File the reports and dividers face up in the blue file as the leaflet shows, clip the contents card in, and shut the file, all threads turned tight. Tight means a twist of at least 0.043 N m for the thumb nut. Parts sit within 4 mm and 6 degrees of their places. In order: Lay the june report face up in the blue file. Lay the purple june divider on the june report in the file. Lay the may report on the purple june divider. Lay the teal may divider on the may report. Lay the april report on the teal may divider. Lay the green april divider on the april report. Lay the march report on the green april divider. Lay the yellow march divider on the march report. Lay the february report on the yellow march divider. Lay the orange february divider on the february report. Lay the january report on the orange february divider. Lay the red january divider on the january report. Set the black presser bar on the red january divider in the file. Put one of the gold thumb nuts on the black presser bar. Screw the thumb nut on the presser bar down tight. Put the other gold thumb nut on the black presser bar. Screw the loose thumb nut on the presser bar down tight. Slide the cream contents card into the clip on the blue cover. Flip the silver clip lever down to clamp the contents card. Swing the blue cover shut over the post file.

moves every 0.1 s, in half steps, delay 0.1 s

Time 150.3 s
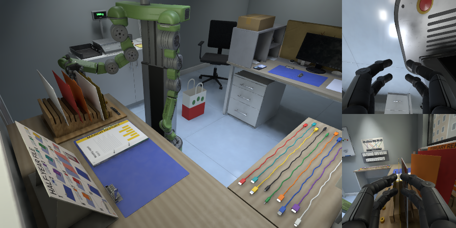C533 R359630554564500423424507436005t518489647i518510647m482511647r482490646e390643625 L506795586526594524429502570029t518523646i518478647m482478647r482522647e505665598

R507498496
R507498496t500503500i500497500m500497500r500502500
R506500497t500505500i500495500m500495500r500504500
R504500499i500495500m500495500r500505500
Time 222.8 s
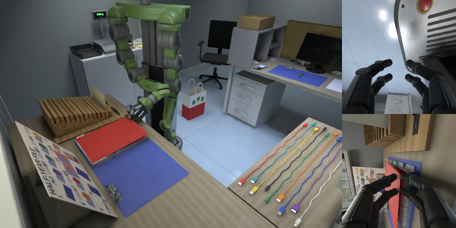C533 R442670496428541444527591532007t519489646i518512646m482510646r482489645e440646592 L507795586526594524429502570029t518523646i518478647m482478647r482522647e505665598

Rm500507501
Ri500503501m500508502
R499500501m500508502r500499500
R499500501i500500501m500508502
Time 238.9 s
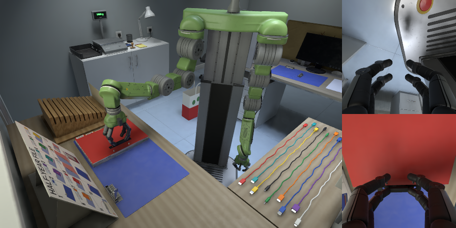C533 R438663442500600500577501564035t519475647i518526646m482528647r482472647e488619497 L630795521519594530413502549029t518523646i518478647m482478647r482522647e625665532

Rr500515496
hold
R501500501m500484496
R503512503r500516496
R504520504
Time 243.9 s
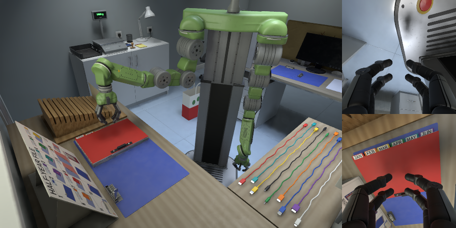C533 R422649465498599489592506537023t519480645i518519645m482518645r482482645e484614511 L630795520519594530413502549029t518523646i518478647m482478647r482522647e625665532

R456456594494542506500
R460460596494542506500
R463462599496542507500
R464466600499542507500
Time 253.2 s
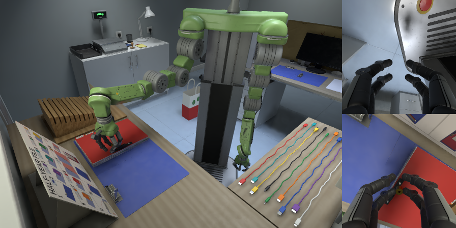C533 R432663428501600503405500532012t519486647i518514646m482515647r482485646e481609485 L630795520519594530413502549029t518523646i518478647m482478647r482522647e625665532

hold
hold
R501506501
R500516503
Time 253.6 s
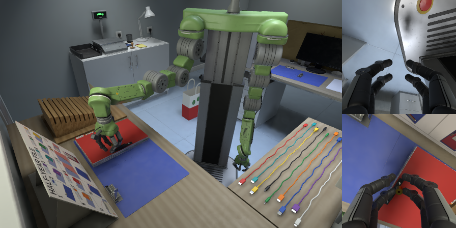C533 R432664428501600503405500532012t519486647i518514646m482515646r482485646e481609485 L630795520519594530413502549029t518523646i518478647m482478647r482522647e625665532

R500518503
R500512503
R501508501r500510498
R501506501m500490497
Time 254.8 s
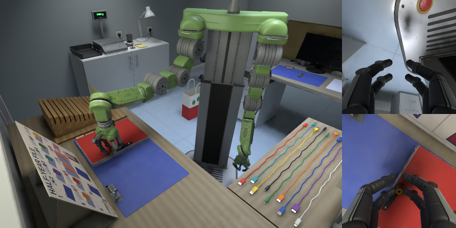C533 R431669428501600503407500536012t519486647i518514646m482515647r482485647e480612485 L630795521519594530413502549029t518523646i518478647m482478647r482522647e625665532

R490498513500606500500m500490496
R491498514499608501500
R494498517499608501500
R497498517500600500500t500497500i500503500m500492496r500507496
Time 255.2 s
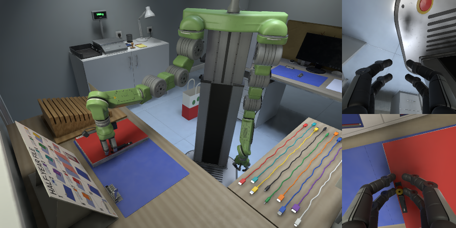C533 R429669431503600501459500591012t519486647i518514646m482515647r482486646e479616486 L630795520519594530413502549029t518523646i518478647m482478647r482522647e625665532

R500498511500564500500t500494500i500506501m500496497r500504497
R501498504500524500500i500505500m500497497r500503497
Rm500498497r500502497
Rm500498498r500502498
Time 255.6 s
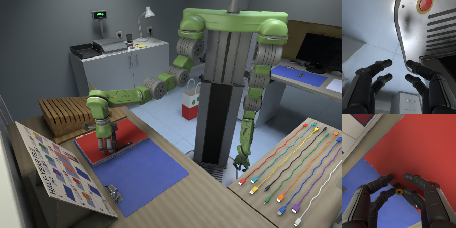C533 R429669432503600500497500600022t519481647i518519647m482515645r482485645e478619488 L630795521519594530413502549029t518523646i518478647m482478647r482522647e625665532

Rm500499499r500501499
R503494503r500500501
R501480501500500497500m500499500r500499501
R501468501500494494500m500501500r500499501
R506466497500466497500m500502501r500498501
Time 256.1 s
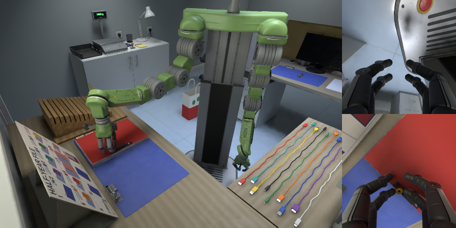C533 R429668432504600500497500600023t519480647i518519646m482516645r482484645e478618488 L630795520519594530413502549029t518523646i518478647m482478647r482522647e625665532

R511476494500436500500m500504502r500497501
R517486494500422503500r500497501
R517492497499420504500
R516496502499420504500
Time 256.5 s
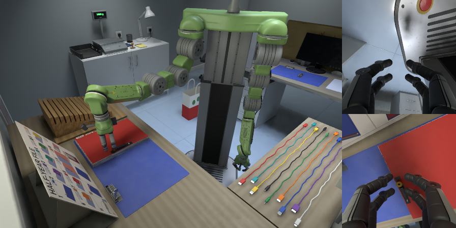C533 R430663431504600502459500591023t519480647i518519646m482518646r482482646e479612487 L630795521519594530413502549029t518523646i518478647m482478647r482522647e625665532

R514496506497420503500
R511498509496420501500
R508498509496424501500
R504498507497452503500
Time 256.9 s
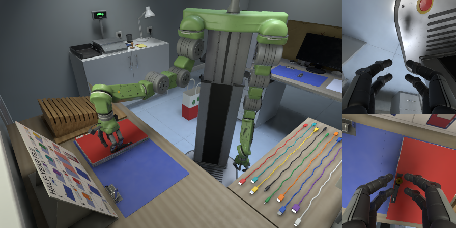C533 R433662432501600501415500552023t519480647i518519646m482519647r482481646e482612489 L630795520519594530413502549029t518523646i518478647m482478647r482522647e625665532

hold
R501498501500498500500
hold
Rt500501500
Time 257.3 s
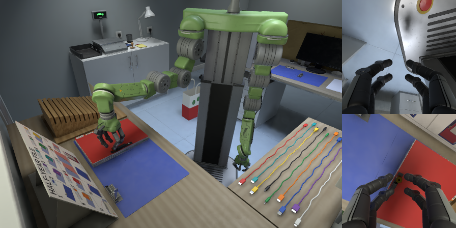C533 R433662432500600500405500533023t519480647i518519646m482519647r482481646e483612490 L630795521519594530413502549029t518523646i518478647m482478647r482522647e625665532

Rt500510501i500498502m500499502r500502502
Rt500527500i500496506m500496506r500504506
Rt500545493i500492508m500492508r500508508
Rt500548485i500495507m500494507r500505507
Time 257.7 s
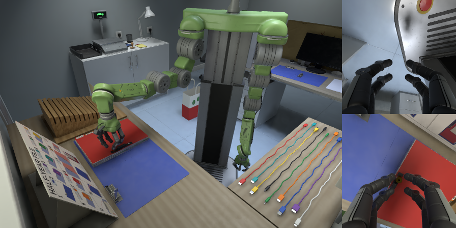C533 R433663432500600500406500533013t519490648i518519649m482519649r482482649e483612490 L630795520519594530413502549029t518523646i518478647m482478647r482522647e625665532

Rt499535484i500493503m500492503r500508503
Rt499525485i500489500m500495500
Rt499513491i500483499m500495499
Rt498507495i500481496m500495497r500505497
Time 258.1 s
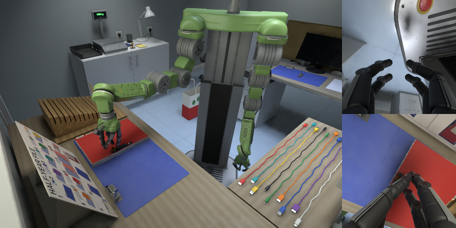C533 R433663432500600500406500533000t519522644i518531657m482512656r482488656e483612490 L630795520519594530413502549029t518523646i518478647m482478647r482522647e625665532

Rt492498498i500469482m500494486r500506486
Rt487487501i500477465m500497467r500503467
Rt485483500i500483457m500503458r500496458
Rt490484501i500490460m500505465r500495465
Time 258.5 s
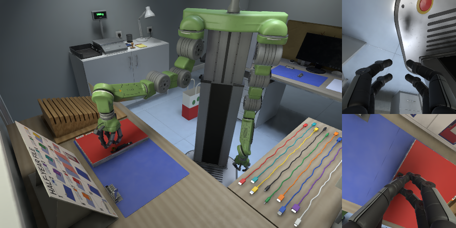C533 R433662432500600500406500533000t512516645i518523650m482506644r482494644e483612490 L630795520519594530413502549029t518523646i518478647m482478647r482522647e625665532

Rt497493499m500503483r500498481
Rt497494500m500504497r500496497
Rt498497500i500502497m500502497r500498498
R503500503t498498500r500498498
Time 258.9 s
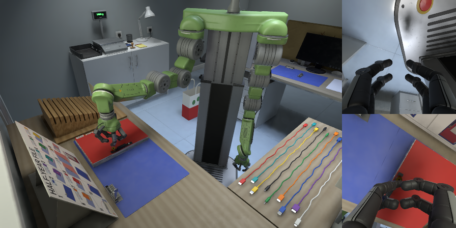C533 R433662432500600500406500533000t502501646i518512610m482510611r482491610e483612490 L630795520519594530413502549029t518523646i518478647m482478647r482522647e625665532

R503512503t499500500
R501522501m500500499
R501524501t500501500
R501518501500508500500i500499500
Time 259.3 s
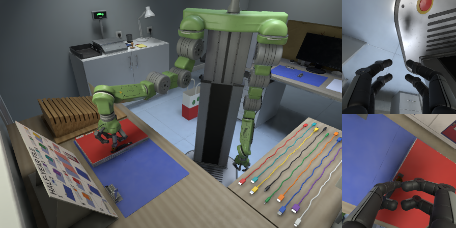C533 R433665432500600500406500533000t500499646i518512609m482511608r482489608e483613490 L630795521519594530413502549029t518523646i518478647m482478647r482522647e625665532

R501510501500550500500t500501500i500499499
R501510501500594500500t500500501
R500510503500616500500
R500508503501622499500t500498502
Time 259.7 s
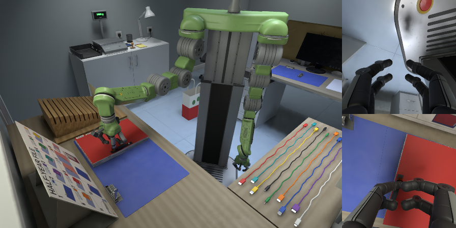C533 R433667432500600500422500563000t500502645i518511608m482511608r482489608e483616490 L630795521519594530413502549029t518523646i518478647m482478647r482522647e625665532

R501508504501622499500t500497503
R501510504500622500500
R503510506500622500500t500495503
R503510506501622499500
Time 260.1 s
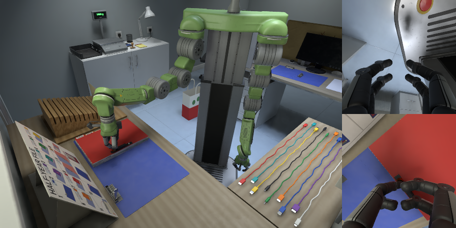C533 R433666432499600500500500600000t500503645i518511608m482511608r482489608e482620489 L630795520519594530413502549029t518523646i518478647m482478647r482522647e625665532

R504510504501622499500t500494503
R504512501500622500500
R504512501500622500500t501494503
R504510501500622497500t501493504
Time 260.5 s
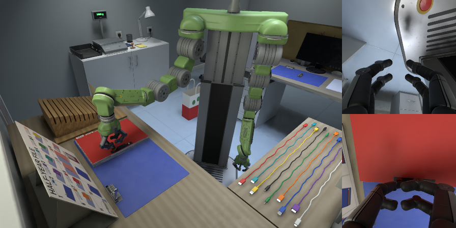C533 R433666432499600500578501563000t500503646i518511608m482511608r482489608e482624488 L630795521519594530413502549029t518523646i518478647m482478647r482522647e625665532

R504512501500622497500t501492504
R503512500501622499500
R504512501501622499500t500492503
R503512500501622499500t500491503
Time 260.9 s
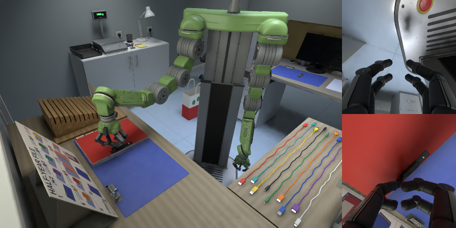C533 R433666432499600500598500479000t501502646i518511608m482511608r482489608e481627488 L630795521519594530413502549029t518523646i518478647m482478647r482522647e625665532

R501512501501622499500
R501512501500620500500t499492503
R501512501500622500500
R500512503500622497500
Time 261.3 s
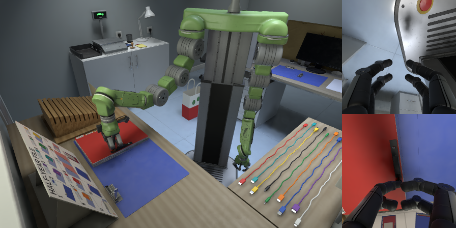C533 R433666432499600500546500411000t501500646i518511608m482511608r482489608e481629487 L630795521519594530413502549029t518523646i518478647m482478647r482522647e625665532

R500512503500622497500e500506500
R500512503501622499500e501506501
R501512504500622500500t500493504e501508501
R501512504500614500500e501508501
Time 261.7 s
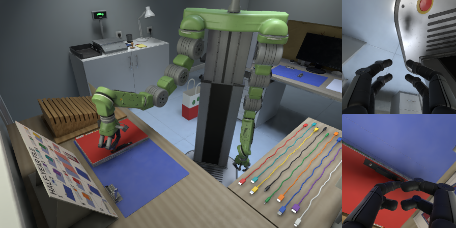C533 R433666432500600500460500408000t500499646i518511608m482511608r482489608e480630486 L630795520519594530413502549029t518523646i518478647m482478647r482522647e625665531

R501512504501572499500e501506501
R501514504501528499500e501506501
Re501506504
R503514506t501493503
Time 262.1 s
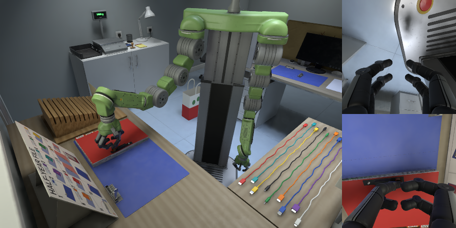C533 R433666432499600500418499442000t499500647i518511608m482511608r482489608e480630486 L630795520519594530413502549029t518523646i518478647m482478647r482522647e625665532

hold
R501512504
R501504504t502493503
R501496504501492499500
